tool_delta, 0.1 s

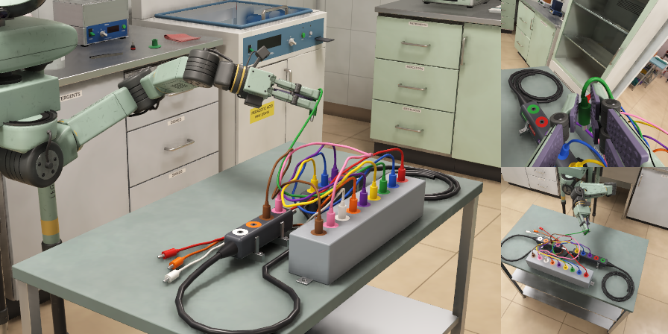R 133 474 1774, 96 28 1, 13 -41 -90, 14. Base. Camera 1576, 0 33 94, 100 -1 0

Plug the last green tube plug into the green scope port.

R516467545496510515486 B500500500
